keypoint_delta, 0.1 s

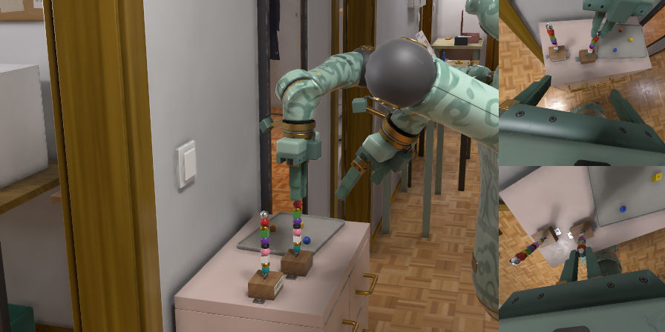R 90 446 1426, -1 100 0, 47 1 88, 15. L 199 394 1303, -43 83 37, 66 0 75, 110. Camera 617, -1 26 97, 100 2 0

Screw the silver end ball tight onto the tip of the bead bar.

R499501500492499513507499484 L500500500
